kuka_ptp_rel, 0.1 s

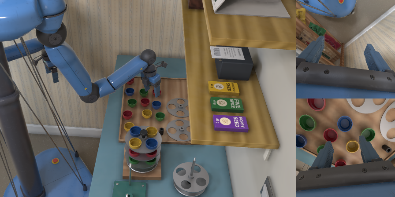R joints 7 14 104 0 -109 161, 534 -274 979, 15 -2 -99, 20 -98 5, 61. L joints -5 -43 139 0 -95 5, 181 208 906, 1 0 -100, 0 100 0, 94. Torso joints 761. Base. Camera -282 -1338 2085, 45 61 -65, 82 -57 5

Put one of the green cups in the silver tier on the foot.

L: PTP_REL {A1 -0.16, A2 -0.02, A3 0.02, A4 -0.02, A5 0.00, A6 0.16}
SET_base({forward -14.0, left -15.7, turn_left 1.16})
